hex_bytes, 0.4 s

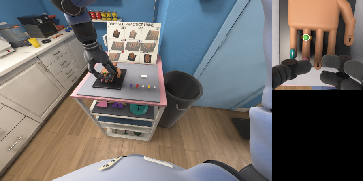R -181 345 417, 5 99 9, 99 -4 -12, 16, tips 0 -23 165, 15 16 161, -15 15 160. Camera 431, 0 74 67, 100 0 0

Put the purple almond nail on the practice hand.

7B6B6D76FA1899682CEDB80084B7AB800800800800800800
